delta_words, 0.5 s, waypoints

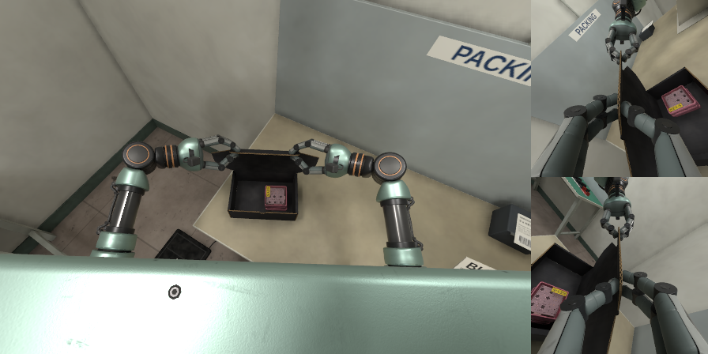R 85 533 354, -89 27 37, 3 -76 64, 0, tips 0 -7 145, 12 9 147, -12 7 146. L -90 531 363, 92 27 27, -3 76 -65, 0, tips 0 8 145, 12 -7 147, -12 -6 146. Base. Head 2 62. Camera 1594, 0 88 47, 100 0 0

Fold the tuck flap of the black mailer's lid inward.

R down 35 near 10 tipaway 35 tipright 2t500513493i500486494m500490496 L down 35 near 9 tipaway 35 tipright 1 open 1t500487494i500516492m500508496 B500500500
